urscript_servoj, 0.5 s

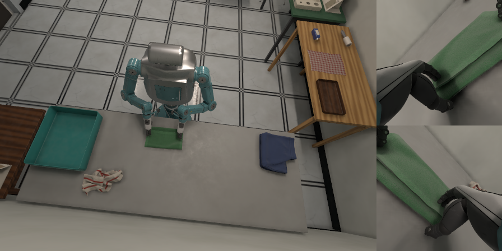R joints 16 23 -41 132 -1 -96 44, 381 -123 826, -4 0 -100, 100 3 -4, 70, tips 15 5 124, 21 89 125, 4 90 125. L joints 17 23 -44 132 -3 -99 49, 381 121 826, -4 0 -100, -100 -3 4, 69, tips 15 -6 124, 21 -89 125, 4 -90 125. Torso joints 289. Base. Camera 890 155 2195, -39 2 -92, -9 99 6
servoj([0.2739, 0.4088, -0.7183, 2.3108, -0.0204, -1.6833, 0.7766]) # right
rq_move(70) # right
set_thumb([0.015, 0.005, 0.124]) # right
set_index([0.021, 0.089, 0.125]) # right
set_middle([0.004, 0.090, 0.125]) # right
servoj([0.3028, 0.4033, -0.7599, 2.3018, -0.0504, -1.7292, 0.8564]) # left
rq_move(73) # left
set_thumb([0.015, -0.006, 0.124]) # left
set_index([0.021, -0.089, 0.125]) # left
set_middle([0.004, -0.090, 0.125]) # left
set_torso([0.289])
set_base([0.000, 0.000, 0.0000])

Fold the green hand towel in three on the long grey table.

servoj([0.3399, 0.3651, -0.6690, 2.2517, 0.0971, -1.7732, 0.7384]) # right
rq_move(99) # right
set_thumb([0.015, 0.011, 0.124]) # right
set_index([0.021, 0.083, 0.125]) # right
set_middle([0.004, 0.085, 0.125]) # right
servoj([0.3657, 0.3575, -0.7060, 2.2386, 0.0684, -1.8120, 0.8128]) # left
rq_move(111) # left
set_thumb([0.015, -0.017, 0.125]) # left
set_index([0.021, -0.080, 0.125]) # left
set_middle([0.004, -0.084, 0.125]) # left
